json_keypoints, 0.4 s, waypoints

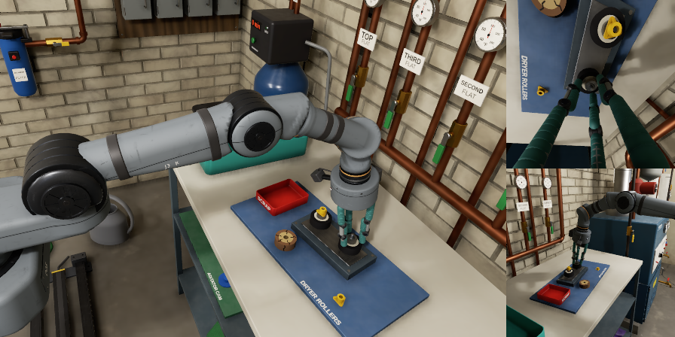R 791 2 943, 21 0 -98, 28 96 6, 36. Base. Camera 280 -504 1602, 34 74 -58, 92 -38 7
{"arm": {"points": [766.2, 1.6, 1060.0, 783.7, -25.1, 941.1, 799.2, 28.3, 944.4]}, "base": [0.0, 0.0, 0.000]}

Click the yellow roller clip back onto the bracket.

{"arm": {"points": [754.0, -12.7, 1085.2, 771.1, -40.9, 966.1, 787.5, 15.4, 969.6]}, "base": [0.0, -0.2, 0.000]}
